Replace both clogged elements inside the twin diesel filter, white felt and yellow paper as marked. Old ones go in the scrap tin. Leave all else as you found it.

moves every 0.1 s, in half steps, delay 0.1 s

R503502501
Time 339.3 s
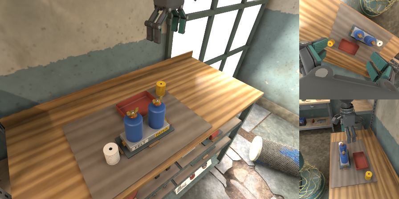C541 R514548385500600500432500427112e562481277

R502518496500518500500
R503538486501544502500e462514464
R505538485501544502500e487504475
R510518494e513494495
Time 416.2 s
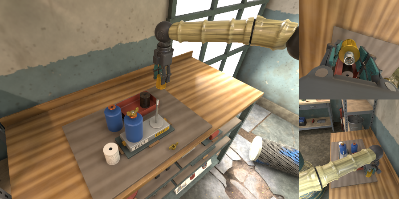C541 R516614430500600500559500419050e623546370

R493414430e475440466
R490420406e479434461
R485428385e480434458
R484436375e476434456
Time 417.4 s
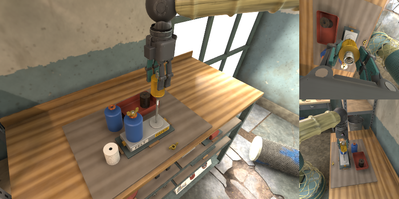C541 R508579369500600501559501419050e632515350

R502512496
R501510502
hold
R501504502
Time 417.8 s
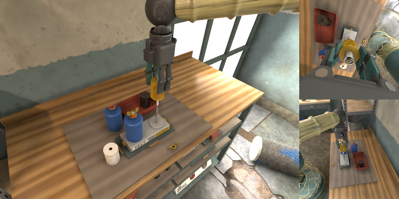C541 R508581367500600500559500419050e632515350

hold
hold
hold
R505516504
R505530504
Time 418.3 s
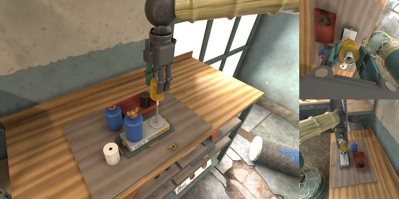C541 R507581367500600500559500419050e632515350

R503528505
R502518503
R503510501
R503508501
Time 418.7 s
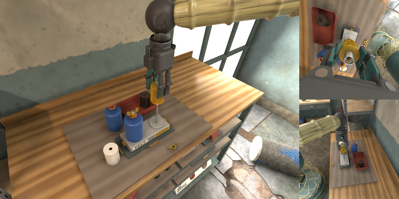C541 R508586367500600500559500419050e632516351

R501508502
R502508503
hold
hold
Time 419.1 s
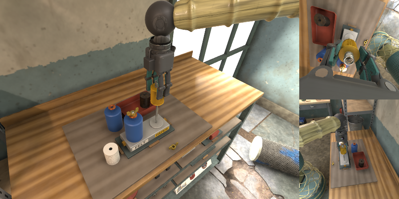C541 R508588368500600500559500419050e632517351

R503500501
Re452500498
hold
hold
R504516502
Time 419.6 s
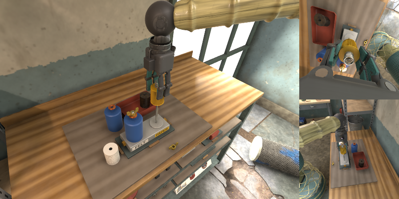C541 R508587367500600500559500419050e632518352

R503534501
R502556503
R501572502
R503582501e445520517
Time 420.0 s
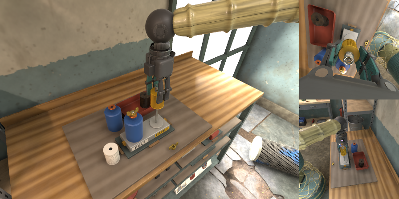C541 R508594367500600500559500419050e632519353

R503584501e444524519
R501578502
R502568499
R503546501
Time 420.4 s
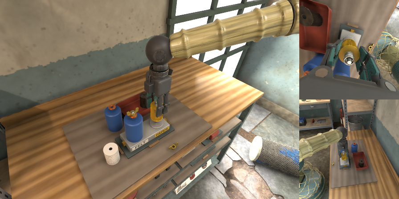C541 R508611368500600500559500419050e629524358

R503528501
R503514501
R503508501500500500519
R503506501
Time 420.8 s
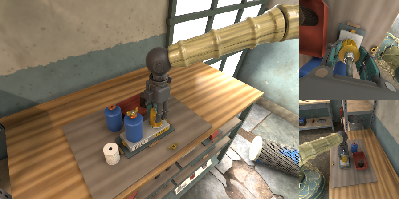C541 R508618368500600500559500419050e628526359

hold
hold
hold
hold
R502484503
